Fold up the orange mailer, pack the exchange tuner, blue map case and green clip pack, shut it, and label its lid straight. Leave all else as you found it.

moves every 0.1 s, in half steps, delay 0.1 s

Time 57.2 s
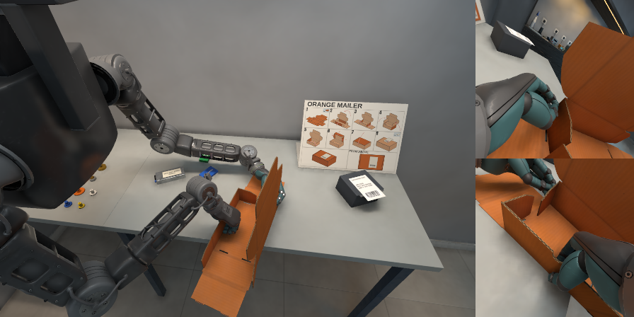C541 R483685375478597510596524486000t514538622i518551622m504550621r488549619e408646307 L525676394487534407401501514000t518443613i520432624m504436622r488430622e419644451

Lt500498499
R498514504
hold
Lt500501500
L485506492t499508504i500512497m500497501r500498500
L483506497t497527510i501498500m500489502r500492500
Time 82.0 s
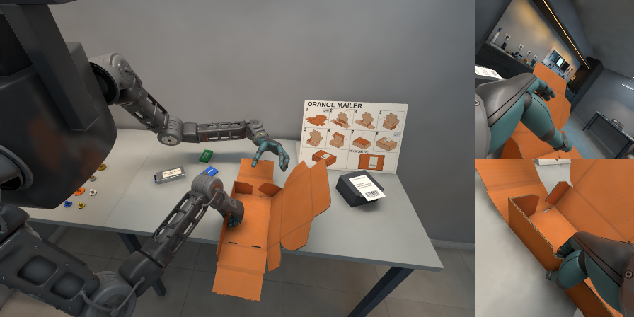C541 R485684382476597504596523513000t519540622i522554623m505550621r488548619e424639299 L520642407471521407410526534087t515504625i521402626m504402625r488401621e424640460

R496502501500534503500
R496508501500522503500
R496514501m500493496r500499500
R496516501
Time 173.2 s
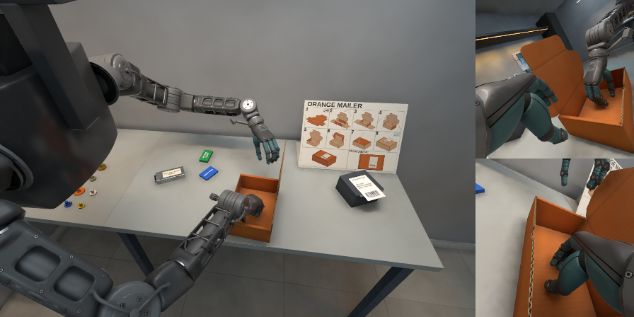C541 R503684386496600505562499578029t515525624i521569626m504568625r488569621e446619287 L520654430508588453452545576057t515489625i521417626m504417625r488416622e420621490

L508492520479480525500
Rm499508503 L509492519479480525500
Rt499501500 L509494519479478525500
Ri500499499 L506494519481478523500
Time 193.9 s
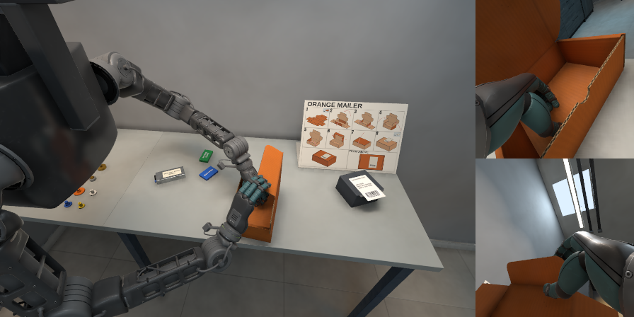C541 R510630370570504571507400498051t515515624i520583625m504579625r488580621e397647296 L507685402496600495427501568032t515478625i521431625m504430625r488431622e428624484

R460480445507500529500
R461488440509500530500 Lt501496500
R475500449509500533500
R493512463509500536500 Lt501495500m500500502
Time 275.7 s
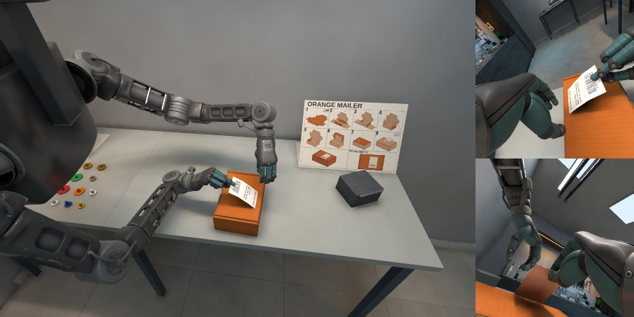C541 R488654394592535481531407479000t515541624i517551626m506545563r490543555e411643322 L515652405493600498485500599039t515480625i521426625m504426625r488425622e436618462

R489524502502500511500
R489524502504500516500e497502500
R489524502502500520500e500500497
R490524501503500524500e494502497
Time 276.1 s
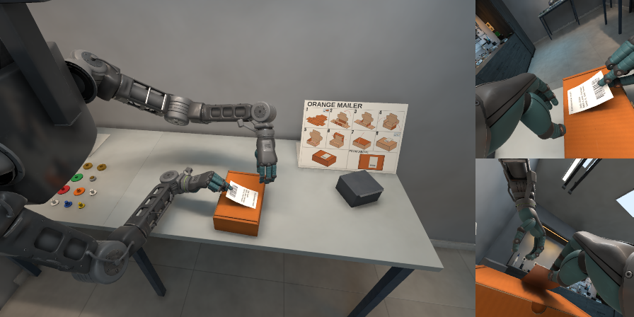C541 R486659395587546482541412477000t515541624i517551626m506545563r490543555e409644323 L515652405493600498485501599039t515480625i521426625m504426625r488425622e436618462

R491524502505500528500
R493518501505500523500 L499500501
R496508501502500511500
hold
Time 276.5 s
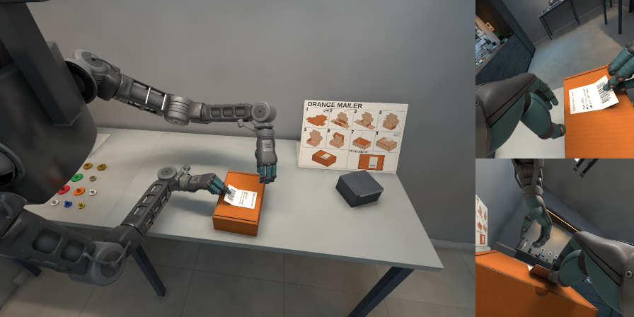C541 R484663395580558484554420474000t515541624i517551626m506545563r490543555e407644322 L515652405493600498485501599039t515480625i521426625m504426625r488425622e436618462

hold
hold
hold
hold
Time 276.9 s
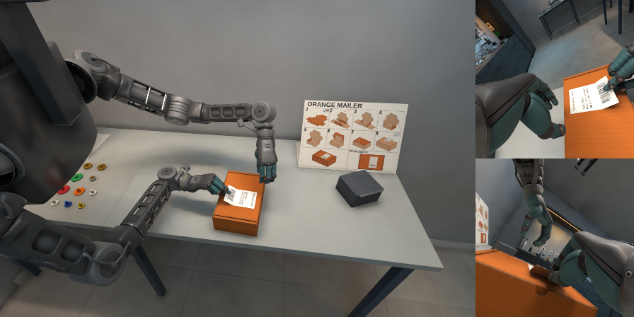C541 R484663395579559484554420474000t515541624i517551626m506545563r490543555e407644322 L515652405493600498485501599039t515480625i521426625m504426625r488425622e436618462

R499502499
hold
hold
hold
L473516473501510499500
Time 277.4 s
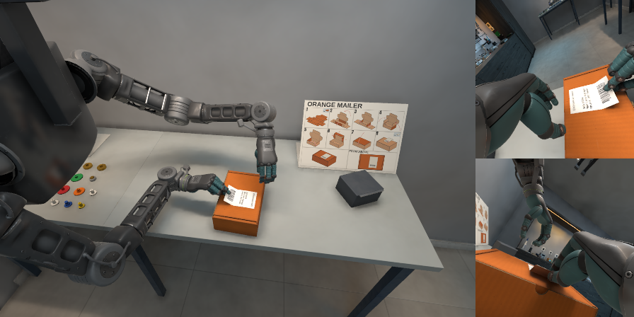C541 R484664395579559484554420474000t515541624i517551626m506545563r490543555e407644322 L515652405493600498485501599039t515480625i521426625m504426625r488425622e436618462

L444534448501520499500
L430544436500524500500
L438542445499522501500
L463536466500514500500
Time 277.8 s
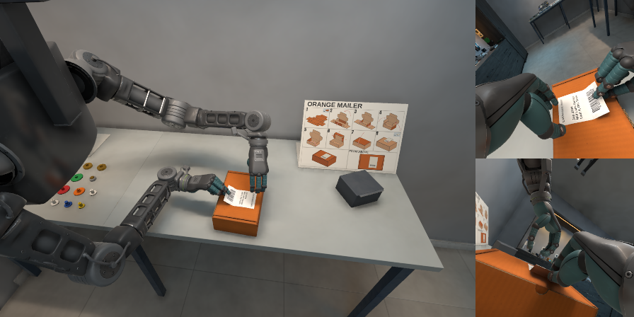C541 R484664395579559484554420474000t515541624i517551626m506545563r490543555e407644322 L504659395493600500498500600039t515480625i521426625m504426625r488425622e432624461

L485534487501506501500
L497530500
L500526500
L500516500
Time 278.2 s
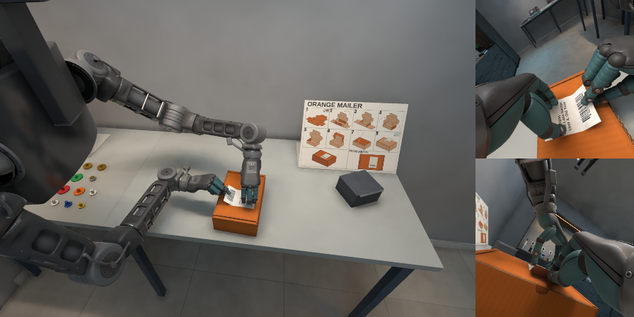C541 R484664395579559484554420474000t515541624i517551626m506545563r490543555e407644322 L500666392493600500503500600039t515480625i521426625m504426625r488425622e431625459

hold
L499506501500500500500
Lm500499501
hold
Lt499499500
Lm499498502
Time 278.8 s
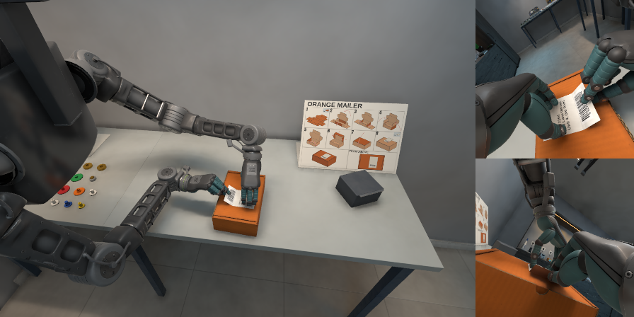C541 R484664395579559484554420474000t515540624i517551626m506545563r490543555e407644322 L500666392493600500503500600039t515480625i521426625m504427625r488425622e431625459

hold
R497498500t502508498i502491497
R497496500t501503499i501497499
R497494500t500499500i500501500 Lm500497502
R497494503t500497499i499504500 Lm500496502
R497494503t500496500i499507501
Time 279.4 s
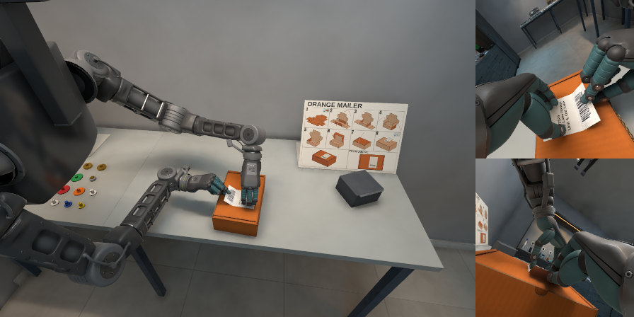C541 R484663395579559483554420474000t515537625i517550625m506545563r490543555e407644322 L501666392493600500503501600038t515480625i521426625m504427625r488425622e430625459

R496492501t500492499i497518501m500499505r500498504 L499508501
Rt500492499i497515501m500498507r500499505 Lm499495502
R494494503t500494499i499507499m500499509r500499505
Rr500499506
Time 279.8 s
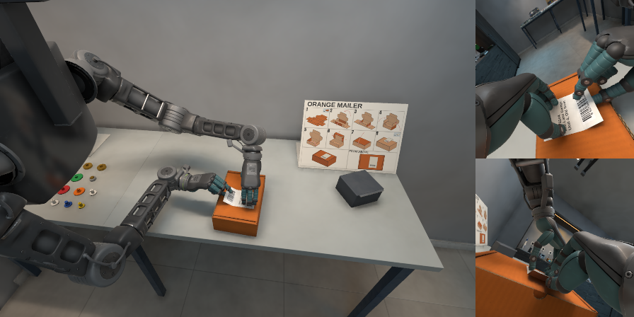C541 R485662395579558483554420474011t514527624i515564626m506543570r490542560e407644322 L501666392493600500503501600038t515480625i521426625m504427625r488425622e430625459

Rm500501503r500499505 Lm499494502
Rt501501499m500500502r500499504
Rt501502499m500500502
R491500502 Lm499493501
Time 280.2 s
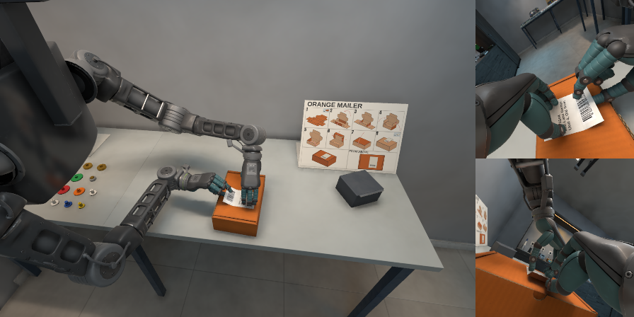C541 R484662395579558483554420475012t514526624i516563626m506543573r490540565e407644322 L501666392493600499503501600038t515480625i521426625m504427625r488425622e430625459

R487500504t502503500
R484498504t501503500
R483498505t501503500 Lt500501500
R483498505t501503500
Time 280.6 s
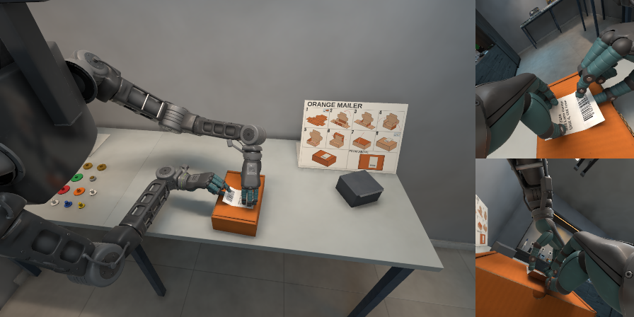C541 R483662395579558483554420475010t515529624i516563626m506543574r490540566e406645322 L501666392493600500503500600040t515480625i521426625m504424625r488425622e430625459

R477498505
R474500505t500502500
R473500503t499501500 Lm500497502
R472498505 Lm500498502
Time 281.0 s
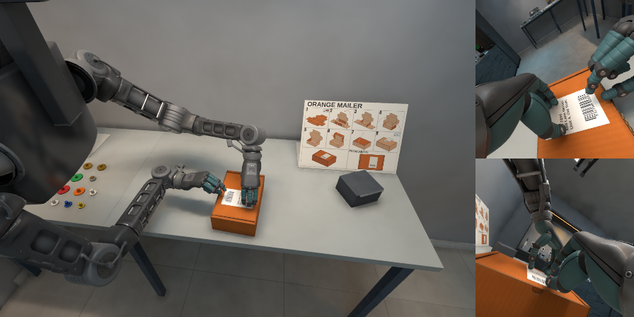C541 R478662396579559484554420474007t516531624i516563626m506543574r490540566e404645322 L500666392493600500503501600040t515480625i521426625m504424625r488425622e430625459

R481500504e499500501
R493500501
Lm500498502
hold
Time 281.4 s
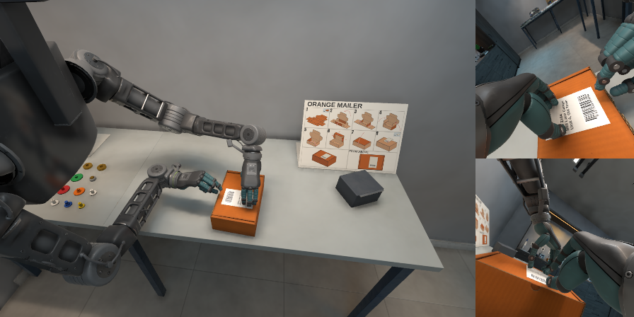C541 R475661397579558484554420474007t515532624i516563626m506543574r490540566e404645322 L501666392493600499503501600040t515481625i521426625m504425625r488425622e430625459

R494500500t500494500i500506499 L497506503m500498502
R469492504500502503500t500487500i500512499 L496496501
R440480512501502504500t500494500i499505500e486504505 L492486500501502501500m500499501
R429466514502502509500t500487500i499513500e486504505 L479480501
